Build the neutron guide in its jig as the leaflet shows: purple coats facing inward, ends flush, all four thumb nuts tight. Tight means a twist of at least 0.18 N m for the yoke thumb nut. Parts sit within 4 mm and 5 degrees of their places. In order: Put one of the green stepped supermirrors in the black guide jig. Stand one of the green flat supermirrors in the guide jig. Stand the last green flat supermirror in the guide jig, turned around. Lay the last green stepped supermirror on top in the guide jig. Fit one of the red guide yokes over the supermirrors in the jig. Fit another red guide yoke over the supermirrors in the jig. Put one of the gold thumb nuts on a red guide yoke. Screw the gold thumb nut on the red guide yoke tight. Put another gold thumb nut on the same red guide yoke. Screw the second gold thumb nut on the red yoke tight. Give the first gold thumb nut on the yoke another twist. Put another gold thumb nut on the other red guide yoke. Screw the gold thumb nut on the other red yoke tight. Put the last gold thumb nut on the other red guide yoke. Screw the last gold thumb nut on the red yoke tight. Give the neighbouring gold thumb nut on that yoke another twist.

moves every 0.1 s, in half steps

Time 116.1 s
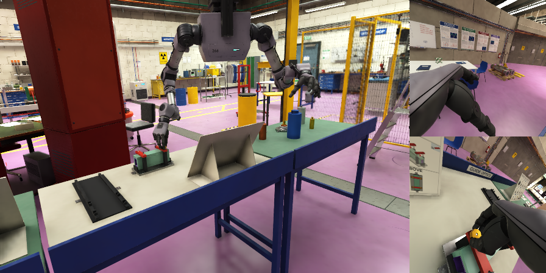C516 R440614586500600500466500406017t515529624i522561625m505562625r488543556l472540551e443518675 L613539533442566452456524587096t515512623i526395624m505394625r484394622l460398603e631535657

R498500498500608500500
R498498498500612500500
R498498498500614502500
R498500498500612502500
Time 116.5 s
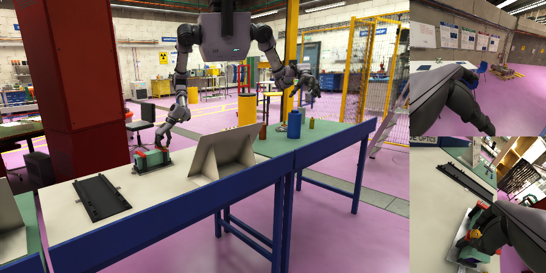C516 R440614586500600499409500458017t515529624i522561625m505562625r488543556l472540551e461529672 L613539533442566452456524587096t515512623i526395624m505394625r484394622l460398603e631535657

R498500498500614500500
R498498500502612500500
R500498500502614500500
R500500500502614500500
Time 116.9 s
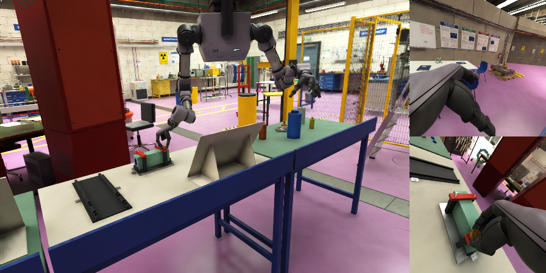C516 R440614586500600498407500536017t515529624i522561625m505562625r488543556l472540551e469540657 L613539533442566452456524587096t515512623i526395624m505394625r484394622l460398603e631535657

R500498500502604498500
R500498500502586498500t506534486i499482493m500484492
R500498500502560498500t502517495i499491497m500492497
R500498498502536498500t499500500i500499500m500499500
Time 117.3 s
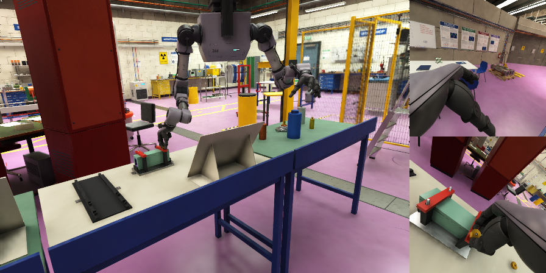C516 R440614586499600499439500579018t515529624i522562625m505562625r488543556l472540551e464544645 L613539533442566452456524587096t515512623i526395624m505394625r484394622l460398603e631535657

Rt499500500i500501500m500501500
R500500498502496500500t500500499
R500500500500474500500t501500499i500500499m500500499
R500500500500452500500t501499500i500501500m500501500
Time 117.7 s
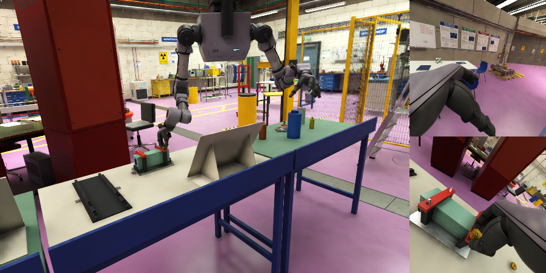C516 R440614586500600500432500574022t515527624i522564625m505564625r488543556l472540551e464544644 L613539533442566452456524587096t515512623i526395624m505394625r484394622l460398603e631535657

R500500500500430500500t500495500i500505500m500505500r500499501l500500501
R502500500500410500500t500494500i501508500m500508500r500498505l500499504
R502500500500396500500t500496500i501506500m500505500r500497506l501497506
R500500502500390500500t500499500r500498506l501498506
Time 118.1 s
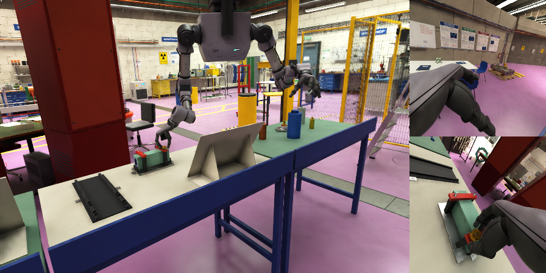C516 R440614586500600500402500518035t515521624i523571626m505571625r489540561l473538556e469540656 L613539533442566452456524587096t515512623i526395624m505394625r484394622l460398603e631535657

R500500500498388500500t500501500r500499505
R500500500498390500500r500500504l500500502
R500500502498388500500
R500500500498390500500l500500501
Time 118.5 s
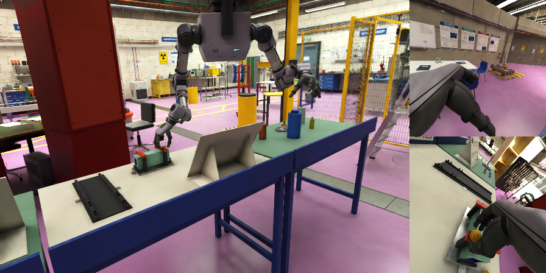C516 R440614586499600501417500444034t515522624i523571626m505571625r489540565l473538559e462530671 L613539533442566452456524587096t515512623i526395624m505394625r484394622l460398603e631535657

R502498502498392500500
R502498502498390498500
R500498502498402498500
R498500500500420498500
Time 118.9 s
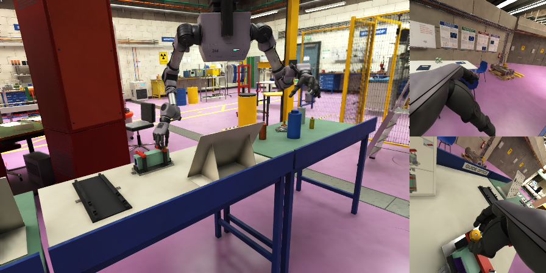C516 R440614586499600500474500404034t515522624i523571626m505571625r489540566l473538559e444519675 L613539533442566452456524587096t515512623i526395624m505394625r484394622l460398603e631535657

R502500500500434498500
R502500500500438498500
R498500502500440500500
R498500500500440500500
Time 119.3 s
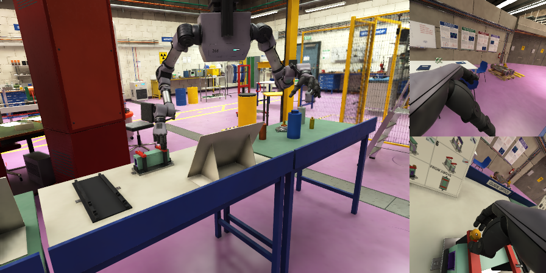C516 R440614586499600500517500402034t515522624i523571626m505571625r489540566l473538559e435515673 L613539533442566452456524587096t515512623i526395624m505394625r484394622l460398603e631535657

R500498500500438500500
R500498500500436500500
R500500502502430500500
R500500502502428500500
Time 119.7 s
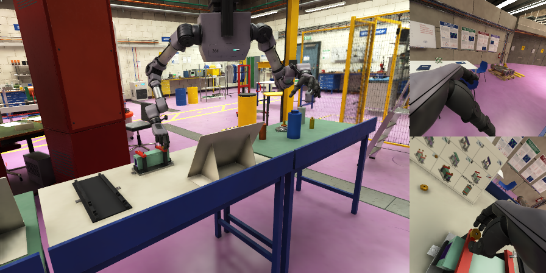C516 R440614586499600499560500420034t515522624i523571626m505571625r489540566l473538559e420509663 L613539533442566452456524587096t515512623i526395624m505394625r484394622l460398603e631535657

R500498500502420500500
R500498500502410498500
R500498498502398498500
R500498498502394498500
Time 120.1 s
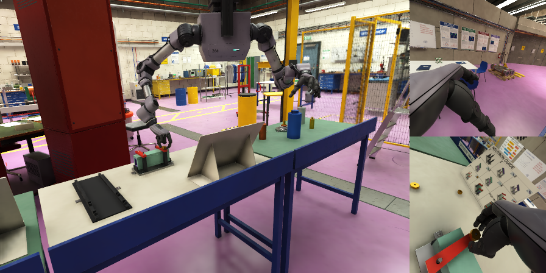C516 R440614586499600498596500473034t515522624i523571626m505571625r489540566l473538559e410506648 L613539533442566452456524587096t515512623i526395624m505394625r484394622l460398603e631535657

R500498500504392500500
R498500502504392500500
R498500502502390500500
R498502500502388502500
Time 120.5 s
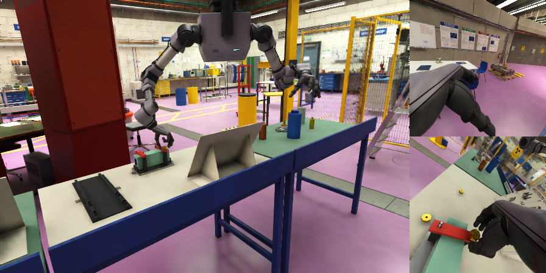C516 R440614586501600498588500547034t515522624i523571626m505571625r489540566l473538559e417519640 L613539533442566452456524587096t515512623i526395624m505394625r484394622l460398603e631535657

R498500500504394504500
R498500500504412504500
R498500500504430504500t500502501i500496500m500497500
R498502500502450504500t500504501i499494500m500495500
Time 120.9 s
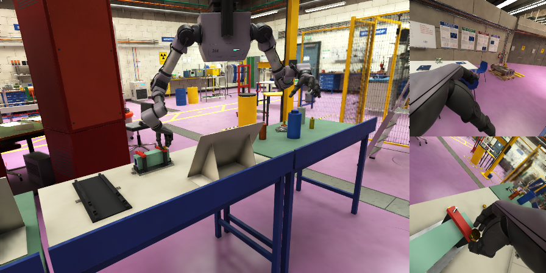C516 R440614586501600499548500588031t515523624i522569626m505569625r489540566l473538559e431532636 L613539533442566452456524587096t515512623i526395624m505394625r484394622l460398603e631535657

R498502500502466504500t500504500i499494500m500495500
R498500502502480502500t500506500i499494500m500495500
R498500500502488502500t500506500i499494500m500495500
Ri500499500m500495500
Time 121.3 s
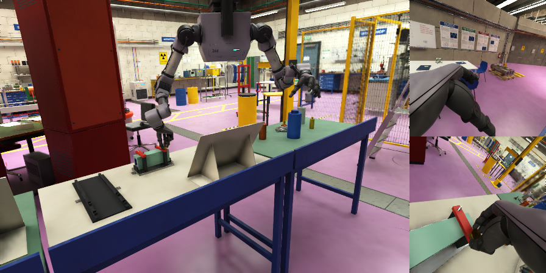C516 R440614586500600500535500594021t515528625i522564626m505563626r489540566l473538559e437536635 L613539533442566452456524587096t515512623i526395624m505394625r484394622l460398603e631535657

Rt500504499i500495499m500498499
Rt502518494i499488496m500492496r500500499l500500499
Rt503527490i499483494m500487494r500500497l500500497
R500500500500508500500
R500500500500530500500t503526490i499484494r500500497l500500498
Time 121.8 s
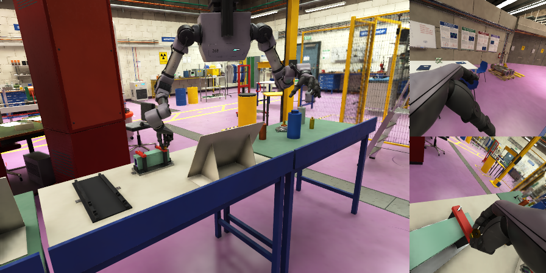C516 R440614586500600500539500592018t515530624i522563626m505562625r489540563l473538556e437536635 L613539533442566452456524587096t515512623i526395624m505394625r484394622l460398603e631535657

R500500500500556500500t503527490m500488495r500500497l500500498
R500500500498586500500t504529488i499483494m500487494l500500498
R502500500498604500500t504532486i498481493m500485493r500500497l500500498
R502500500500612498500t505535484i498479492m500483492l500501498
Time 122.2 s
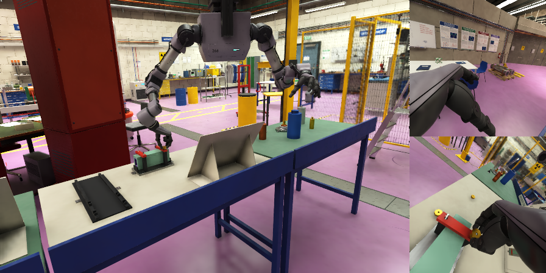C516 R440614586499600500585501553017t514530624i522563626m505562625r489540559l473538554e423526638 L613539533442566452456524587096t515512623i526395624m505394625r484394622l460398603e631535657

R502500500500614498500r500501497l500501498
R502500500498616498500l500501498
R502500500498614498500l500501498
R502500500498614500500r500501499
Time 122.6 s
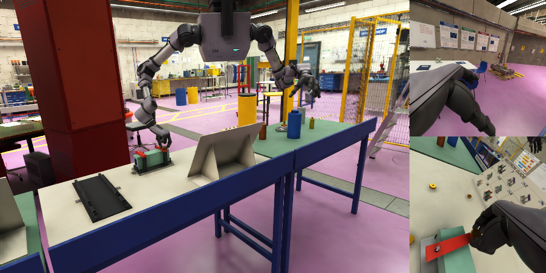C516 R440614586500600501597501475017t514530624i522563626m505562625r488541557l472539551e411510645 L613539533442566452456524587096t515512623i526395624m505394625r484394622l460398603e631535657

R502500500498608500500
R502500500498596500500
R500500498498582500500r500501499l500501500
R500500498498576500500
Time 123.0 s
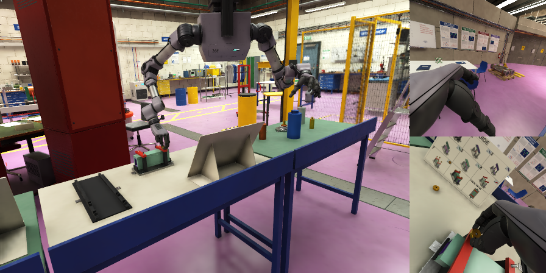C516 R440614586500600501562501421017t514530624i522563626m505562625r488542556l472540551e415507658 L613539533442566452456524587096t515512623i526395624m505394625r484394622l460398603e631535657

R500500498496572500500
R500500498496568502500
R500500498498564502500
R500500498500564502500
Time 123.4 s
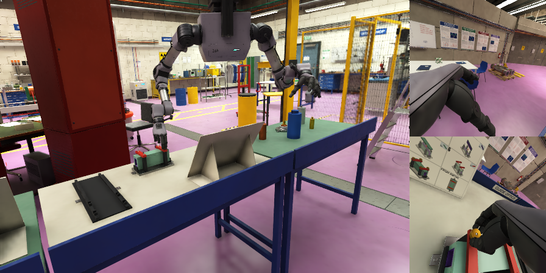C516 R440614586500600501519500402017t515530624i522563626m505562625r488543556l472541551e430513670 L613539533442566452456524587096t515512623i526395624m505394625r484394622l460398603e631535657

R500500498498564500500
R502500498498562502500
R500500498498570502500
R500500496498588500500
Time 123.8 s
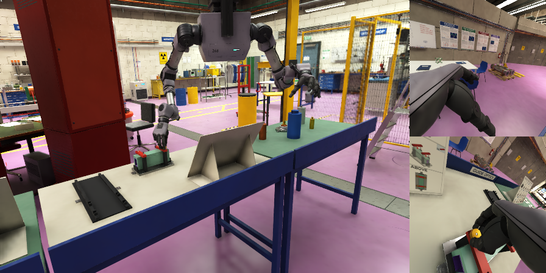C516 R440614586500600500471500404017t514530624i522563626m505561625r488543556l472541551e442518675 L613539533442566452456524587096t515512623i526395624m505394625r484394622l460398603e631535657

R500498496498606500500
R498498496500610500500
R498500498500614500500
R498498498500614500500
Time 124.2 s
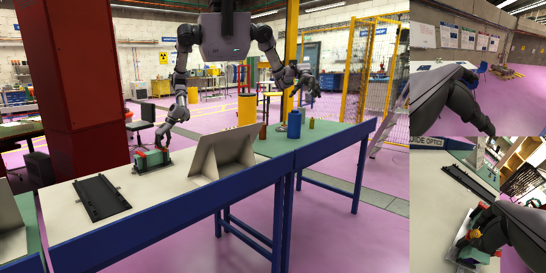C516 R440614586500600499412500453017t514530624i522562626m505561625r488543556l472541551e460528673 L613539533442566452456524587096t515512623i526395624m505394625r484394622l460398603e631535657

R498498498500614500500
R498500498502614500500t507536483m500484492
R498500498502614500500
R500498500502612500500
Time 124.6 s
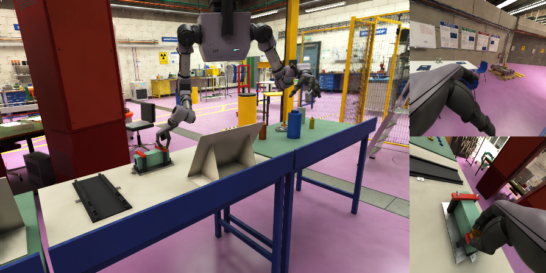C516 R440614586500600499405500530017t515530624i522563626m505562625r488543556l472541551e469539659 L613539533442566452456524587096t515512623i526395624m505394625r484394622l460398603e631535657

R498498498502608500500
R498498498502592500500
R498498498502570498500t503522492i499487496m500490496
R498498498502542498500t500504499i500498499m500498499
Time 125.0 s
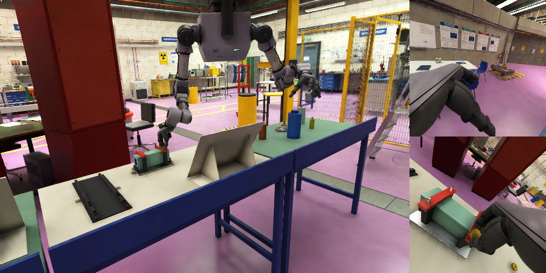C516 R440614586499600499438500578018t515530624i522563626m505562625r488543556l472541551e465544645 L613539533442566452456524587096t515512623i526395624m505394625r484394622l460398603e631535657

Rt500499500i500501500m500501500
R500498498500500498500
R500500500500482498500t501500500i500501500
R498500500500460500500t501500500m500500499
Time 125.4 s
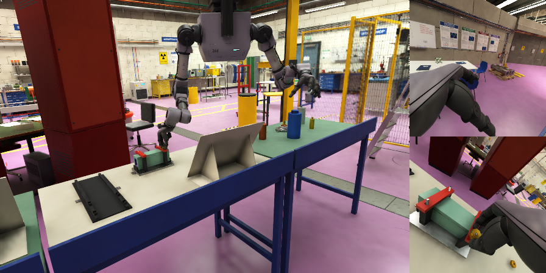C516 R440614586500600500435500576022t515528625i522566626m505564625r488543556l472541551e464544644 L613539533442566452456524587096t515512623i526395624m505394625r484394622l460398603e631535657

R500500498500438500500t500497499i500503499m500503499
R500500498500416500500t500493499i501506499m500508499r500498504l500498503
R500500500500402500500t500494500m500508500r500497506l500499504
R500500502500396502500t500497500m500504500r500497507l500499504
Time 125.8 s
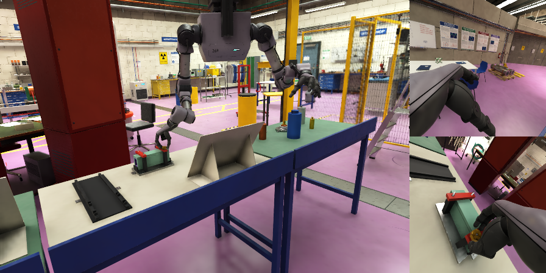C516 R440614586500600500403500525035t515522624i523571625m505572625r489540560l473539554e469541655 L613539533442566452456524587096t515512623i526395624m505394625r484394622l460398603e631535657

R500500502498394502500m500500501r500499506l500499504
R502502502498392500500t500501500l500499504
R502500502498392500500r500501503l500499503
R500500500498392500500
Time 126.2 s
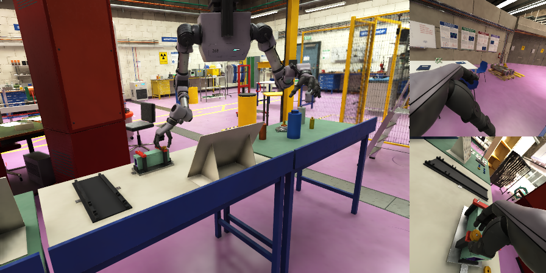C516 R440614586499600500412499452034t515522624i523571625m505571626r489540566l473538559e464532670 L613539533442566452456524587096t515512623i526395624m505394625r484394622l460398603e631535657

R502500502500392498500
R500500502500392498500i500499500
R500498500498398498500
R500498502498410498500
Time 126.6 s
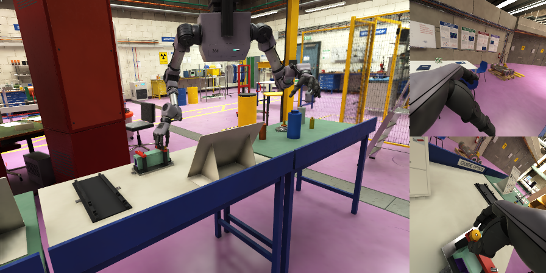C516 R440614586499600500467499406033t515522624i523571625m505571626r489540566l473538559e447521675 L613539533442566452456524587096t515512623i526395624m505394625r484394622l460398603e631535657

R500500502500424498500
R500500502500430498500
R498500500500438498500
R500500500500440498500
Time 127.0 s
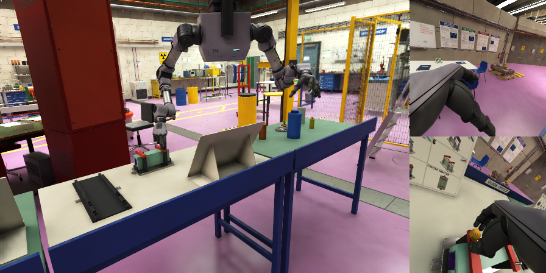C516 R440614586500600500514500401033t515522624i523571625m505571626r489540566l473538559e435515673 L613539533442566452456524587096t515512623i526395624m505394625r484394622l460398603e631535657

R500500498500440500500
R500500500500436500500
R500500502502432500500
R500498500502430500500
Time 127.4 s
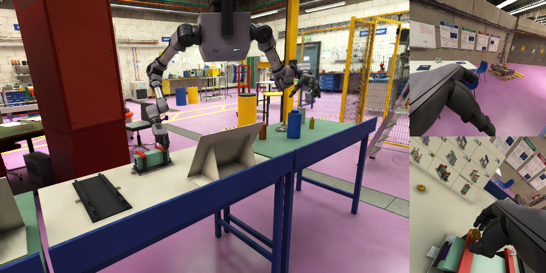C516 R440614586499600499556500417033t515522624i523571625m505571626r489540566l473538559e422509664 L613539533442566452456524587096t515512623i526395624m505394625r484394622l460398603e631535657

R500498500502428500500
R502498500502430498500i500501500m500499499
R502498500502442498500t500503500i500497500m500495499
R500500500502456498500t500504500i500496500m500495500
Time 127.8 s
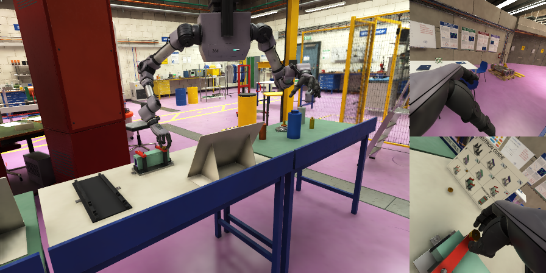C516 R440614586499600499586500449030t515524624i522569625m505568625r489540566l473538559e411506651 L613539533442566452456524587096t515512623i526395624m505394625r484394622l460398603e631535657

R498500502502472500500
R498500500502484500500t500503500i500496500m500496500
Rt499498500i500496500m500495500
R500502500500496500500i500496500m500495500
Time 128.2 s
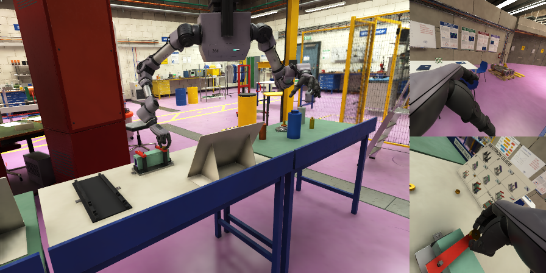C516 R440614586500600500591500459024t515525624i522564625m505562625r489540566l473538559e410506648 L613539533442566452456524587096t515512623i526395624m505394625r484394622l460398603e631535657

Ri500496500m500495500
Rt500499500i500496500m500499500
Rt501506499i500498499m500498499
Rt502519495i499493497m500492496r500500497l500500498
Rt503530490i499487495m500487493
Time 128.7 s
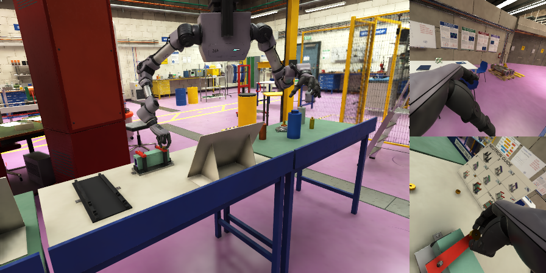C516 R440614586499600499591500459020t515527624i522562625m505561625r489540565l473538559e410506648 L613539533442566452456524587096t515512623i526395624m505394625r484394622l460398603e631535657

R500500500500514500500t504533487i499483494m500484492r500500497l500500497
R500500500500536500500m500484492r500500497
R500500500500556500500t504532487i499482493m500483492l500500498
R500500500500568500500r500500497l500500498
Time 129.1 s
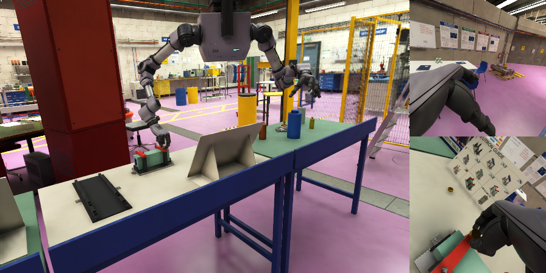C516 R440614586499600500581500441017t514529623i522562625m505560624r489540561l473538555e412506652 L613539533442566452456524587096t515512623i526395624m505394625r484394622l460398603e631535657

R500500500500576500500r500500497l500500498
R500500500498574500500
R500500500498570500500t505532487r500501497l500501498
R500500500498566500500
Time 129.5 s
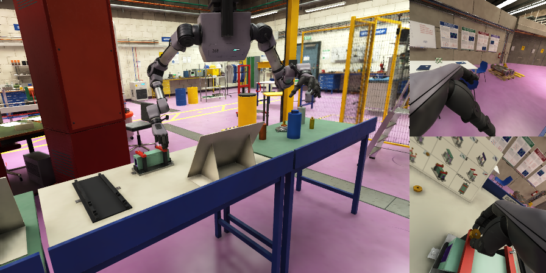C516 R440614586500600500541500409017t514529624i522562625m505560625r488541558l473538553e424511666 L613539533442566452456524587096t515512623i526395624m505394625r484394622l460398603e631535657

R500500500498564502500
R502500500498564502500r500501499l500501499
R502500500498564500500
R502500500498564500500
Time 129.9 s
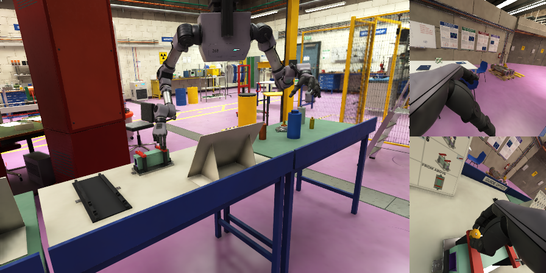C516 R440614586500600500498500400017t514529624i522562625m505560625r488542556l472539552e437516674 L613539533442566452456524587096t515512623i526395624m505394625r484394622l460398603e631535657

R502500498500578500500
R502500498500596500500
R502500498498606500500
R502500498498608502500
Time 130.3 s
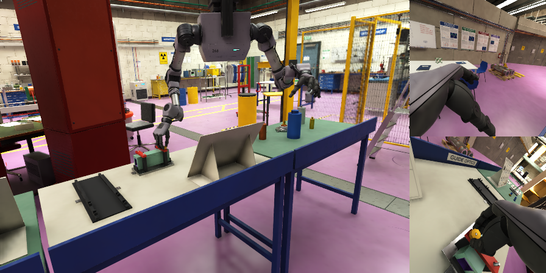C516 R440614586501600500440500420017t514529624i522562625m505560625r488542556l472540551e452523675 L613539533442566452456524587096t515512623i526395624m505394625r484394622l460398603e631535657

R502500498500608502500
R502498498500608500500
R500498498500608500500
R500500496500608500500
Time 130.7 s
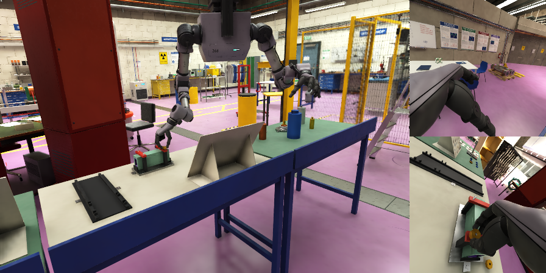C516 R440614586501600499401500483017t514529624i522562625m505559625r488542556l472540551e466534667 L613539533442566452456524587096t515512623i526395624m505394625r484394622l460398603e631535657

R500500496502610500500
R500498496502606500500
R500498496502584500500t506533486r500501500l500501499
R500498496502556502500
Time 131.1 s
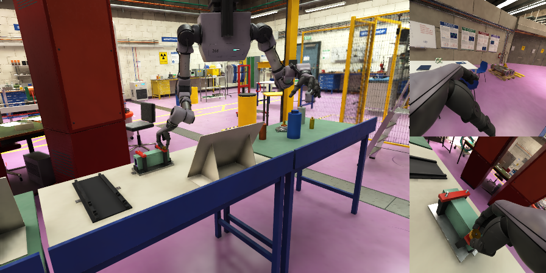C516 R440614586500600499414501551017t514529624i522562625m505560625r488542556l472540551e468542652 L613539533442566452456524587096t515512623i526395624m505394625r484394622l460398603e631535657

R500498496502530500500
hold
R500498496500502500500
hold
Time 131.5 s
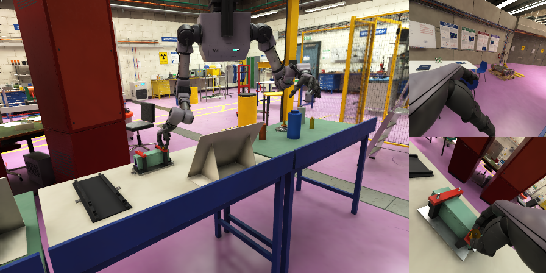C516 R440614587500600500421500562017t514529624i522562625m505560625r488543556l472541551e467543648 L613539533442566452456524587096t515512623i526395624m505394625r484394622l460398603e631535657

hold
Rt505526491i499485495m500486494
Rt502511497i500494498m500494498
Rt500499500i500501500m500500499
Rm500500499
Rm500500499
Rt500499500i500500499m500500499
Rt500498500i500502500m500502500
